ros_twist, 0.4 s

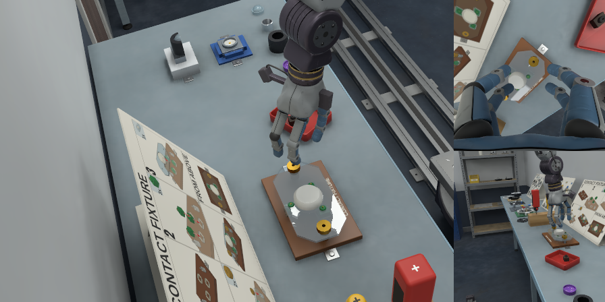R 721 145 120, 17 4 -98, -77 -62 -16, 59, tips 19 -38 147, 18 37 147, -18 37 147, -18 -37 147. Base. Camera 940 869 924, -8 -68 -72, -95 28 -16

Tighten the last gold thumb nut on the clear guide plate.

twist: {linear: {x: -0.012, y: 0.011, z: 0.021}, angular: {x: 0.00, y: -0.20, z: 0.26}}
gripper: {position: 0.062}
thumb: {thumb_x: 0.000, thumb_y: 0.000, thumb_z: 0.000}
index: {index_x: 0.000, index_y: 0.000, index_z: 0.000}
middle: {middle_x: 0.000, middle_y: 0.000, middle_z: 0.000}
ring: {ring_x: 0.000, ring_y: 0.000, ring_z: 0.000}
cmd_vel: {linear: {x: 0.000, y: 0.000}, angular: {z: 0.000}}
